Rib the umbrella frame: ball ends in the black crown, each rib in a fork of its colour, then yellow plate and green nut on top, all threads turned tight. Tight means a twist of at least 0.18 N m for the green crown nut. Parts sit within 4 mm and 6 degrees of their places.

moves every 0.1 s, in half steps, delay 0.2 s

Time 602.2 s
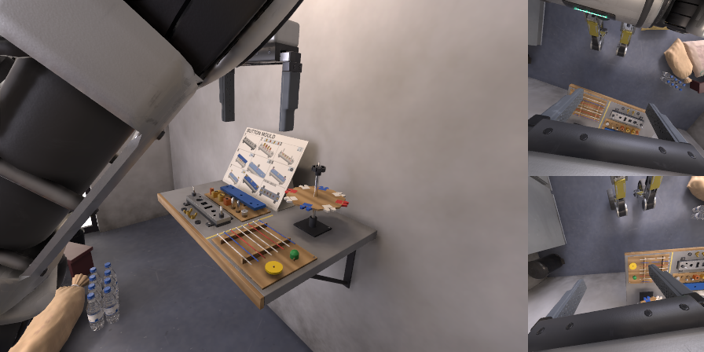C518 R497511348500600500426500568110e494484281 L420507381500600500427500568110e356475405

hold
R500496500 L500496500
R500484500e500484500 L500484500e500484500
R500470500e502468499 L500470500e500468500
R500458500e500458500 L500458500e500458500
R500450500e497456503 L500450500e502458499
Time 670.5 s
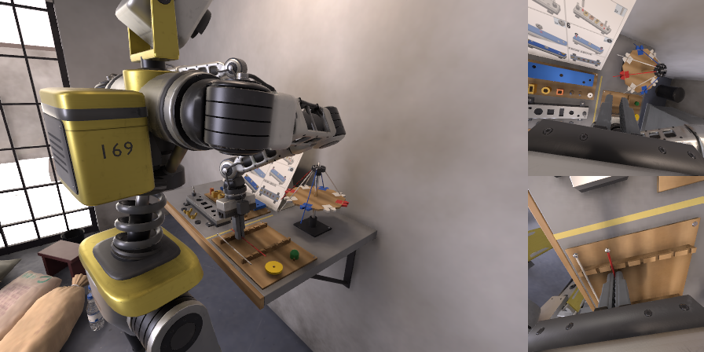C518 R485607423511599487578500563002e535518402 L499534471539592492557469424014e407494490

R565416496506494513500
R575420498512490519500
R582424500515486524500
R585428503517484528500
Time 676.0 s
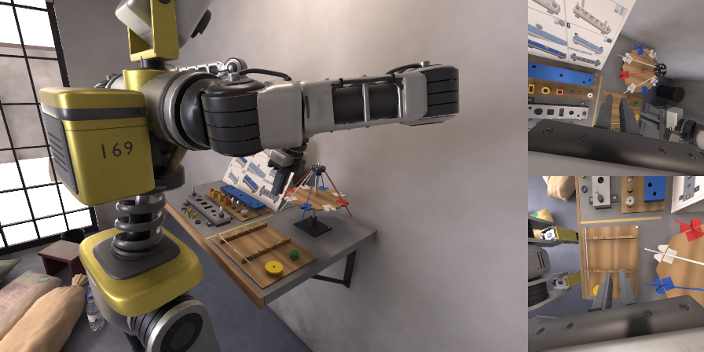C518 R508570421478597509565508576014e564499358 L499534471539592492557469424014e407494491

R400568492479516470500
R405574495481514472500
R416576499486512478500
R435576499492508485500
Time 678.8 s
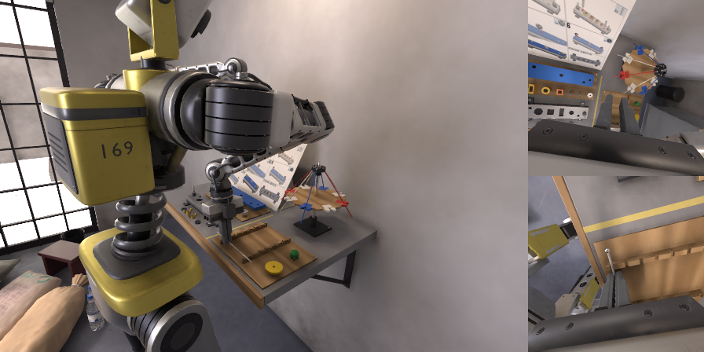C518 R476606416511599486578500562002e530516406 L499534471539592492557469424014e407494491

R577418515518508505500
R588422518528514510500
R595428520533516513500
R599432522537518515500
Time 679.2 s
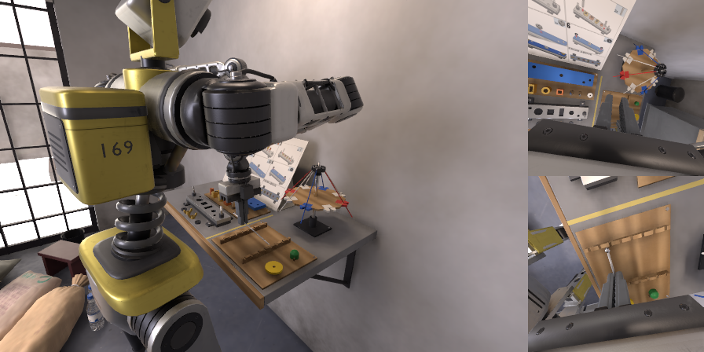C518 R490590419507600496581496558002e541503398 L498534471539592492557469424014e407494491

R601436524539520517500
R603438524537518518500
R606442527536518519500e538498352
R607444528534518521500e520506368
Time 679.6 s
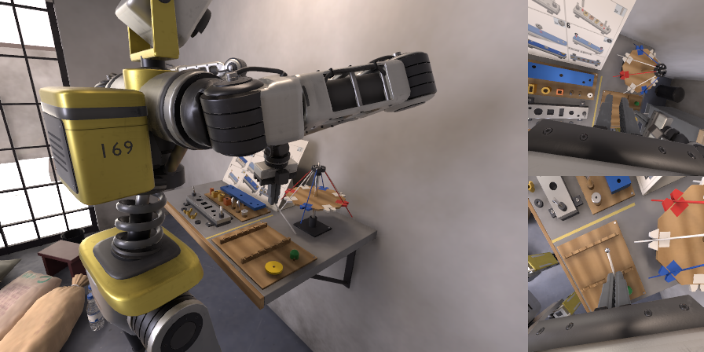C518 R512575423496597524589492545002e560494369 L499534471539592492557469424014e407494491

R607450531533516522500e509518389
R608456535531514520500e501522419
R597474540522510513500
R578492543512506508500
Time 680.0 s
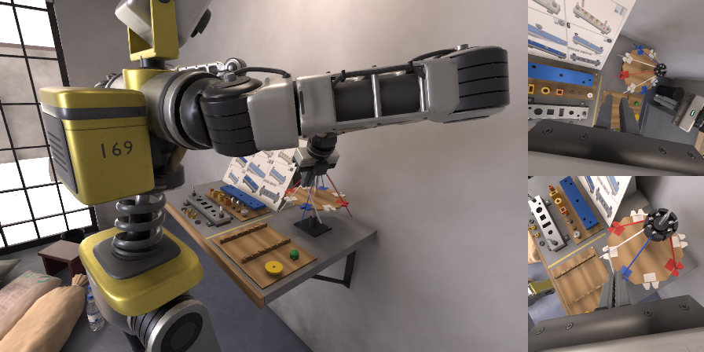C518 R535563430486586549595497532002e566495340 L498534471539592492557469424014e407494490

R544508535
R515516524
R502512511
hold
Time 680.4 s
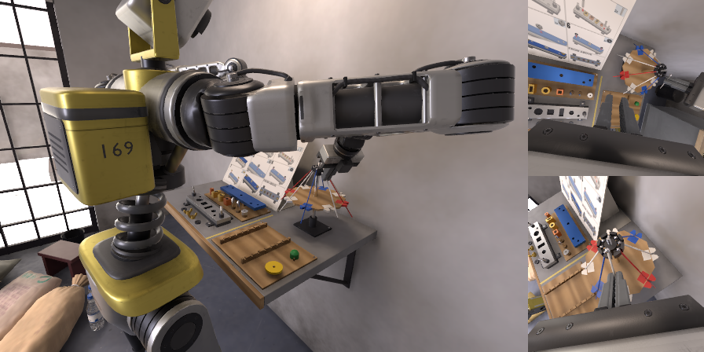C518 R549562438483581556596500528002e566499337 L499534471539592492557469424014e407494490

hold
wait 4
R498508501
R498514501
R498518501503500500500
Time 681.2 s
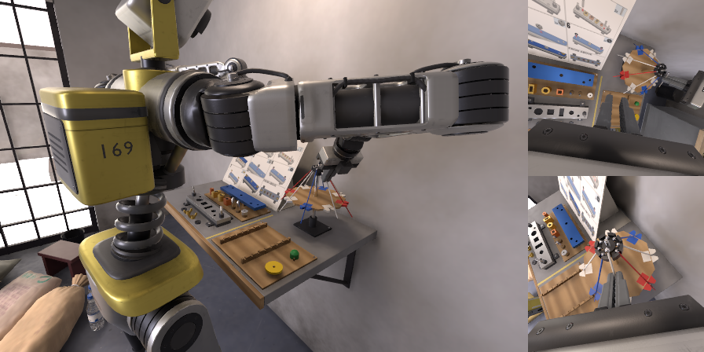C518 R549563439484581556596500528002e566500339 L499534471539592492557469424014e407494490

R498518501507500502500
R498516501508500503500
R498514504511500504500
R498510504510500502500
